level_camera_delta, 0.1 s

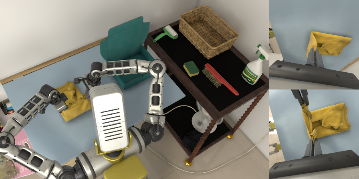R -163 1324 853, -27 96 -10, -55 -7 84, 5. L -271 1326 780, 21 95 22, -54 -7 84, 4. Base. Camera 1460, 6 82 56, 100 -7 0

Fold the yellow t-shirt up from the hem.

R481497526500500500495 L483498526500500500496 B500500500
